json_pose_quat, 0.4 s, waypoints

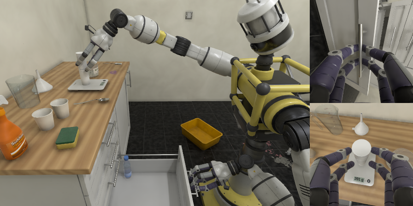R 1099 -67 867, 65 18 -74, 28 -96 1, 66, tips 30 -46 235, 29 46 235, -29 41 235, -29 -41 234. L 404 198 219, 88 11 -47, 46 6 88, 0, tips 30 6 232, 29 -12 237, -29 -9 235, -29 9 233. Camera 561 958 1188, 9 -87 -48, -99 -11 0
{"right": {"position": [1.099, -0.067, 0.867], "rotation": [0.049, -0.922, -0.132, -0.361], "gripper": 0.066, "thumb": [0.030, -0.046, 0.235], "index": [0.029, 0.046, 0.235], "middle": [-0.029, 0.041, 0.235], "ring": [-0.029, -0.041, 0.234]}, "left": {"position": [0.404, 0.198, 0.219], "rotation": [0.342, 0.568, 0.641, 0.386], "gripper": 0.000, "thumb": [0.030, 0.006, 0.232], "index": [0.029, -0.012, 0.237], "middle": [-0.029, -0.009, 0.235], "ring": [-0.029, 0.009, 0.233]}}

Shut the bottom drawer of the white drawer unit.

{"right": {"position": [1.089, -0.071, 0.886], "gripper": 0.073, "thumb": [0.030, -0.049, 0.235], "index": [0.029, 0.049, 0.235], "middle": [-0.029, 0.049, 0.235], "ring": [-0.029, -0.048, 0.235]}, "left": {"position": [0.403, 0.198, 0.218], "rotation": [0.343, 0.567, 0.642, 0.386], "thumb": [0.030, -0.017, 0.220], "index": [0.029, 0.034, 0.210], "middle": [-0.029, 0.033, 0.211], "ring": [-0.029, -0.028, 0.212]}}
